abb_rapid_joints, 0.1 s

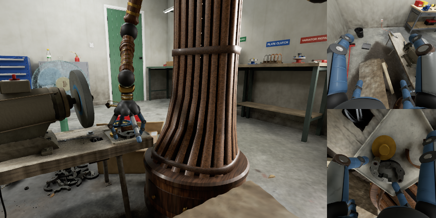R joints -71 -31 25 83 15 -56 -111, 281 -248 23, 1 -1 -100, -88 47 -1, 106, tips 0 -62 179, 143 0 160, 0 63 179, -146 0 158. L joints 80 31 -74 134 57 -75 129, 642 195 725, 66 -56 -50, -13 -74 66, 195, tips 0 110 179, 110 0 179, 0 -110 179, -110 0 179. Torso joints 416. Base. Camera 941 379 348, -83 -52 -21, -53 85 -1
T_ROB_R: MoveAbsJ [-71.2,-31.4,25.3,83.2,14.5,-55.6,-111.4], vmax, fine, tool0;
T_ROB_R: g_MoveTo 105.7;
T_ROB_R: Set_thumb [0.0,-62.3,178.6];
T_ROB_R: Set_index [142.9,-0.1,160.4];
T_ROB_R: Set_middle [0.3,63.0,179.1];
T_ROB_R: Set_ring [-145.7,0.0,157.8];
T_ROB_L: MoveAbsJ [80.2,30.8,-74.4,133.8,57.2,-75.0,128.5], vmax, fine, tool0;
T_ROB_L: g_MoveTo 195.4;
T_ROB_L: Set_thumb [0.0,109.7,178.9];
T_ROB_L: Set_index [109.8,0.0,178.8];
T_ROB_L: Set_middle [0.0,-109.8,178.8];
T_ROB_L: Set_ring [-109.8,0.0,178.8];
Set_torso [416.4];
Set_base [0.0,0.0,0.0];

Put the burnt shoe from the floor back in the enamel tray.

T_ROB_R: MoveAbsJ [-68.1,-31.8,22.4,84.6,9.0,-55.0,-105.6], vmax, fine, tool0;
T_ROB_R: g_MoveTo 105.9;
T_ROB_R: Set_thumb [0.0,-62.5,178.6];
T_ROB_R: Set_index [146.7,-0.1,156.6];
T_ROB_R: Set_middle [0.4,63.2,179.2];
T_ROB_R: Set_ring [-145.8,0.0,157.7];
